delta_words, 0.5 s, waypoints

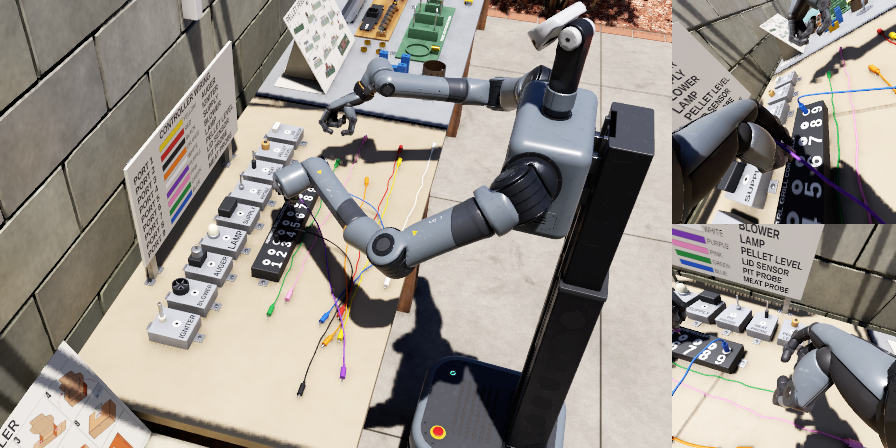R 39 1226 1773, -8 91 -41, -93 8 35, 10, tips 17 28 108, 26 65 109, 6 44 75, -13 40 66. L -85 1270 1527, 0 98 18, 24 17 -95, 3, tips 17 -38 123, 24 -57 125, 6 -56 125, -14 -43 57. Base. Camera 1361, 2 66 75, 100 -3 0

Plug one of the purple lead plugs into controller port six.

R right 8 down 56 away 52 tipaway 17 cw 9 tipright 4 close 1t500500500i500500500m500500500r500500500 L left 1 down 6 tipaway 0 close 3t502485494i499509497m500509496r500500500
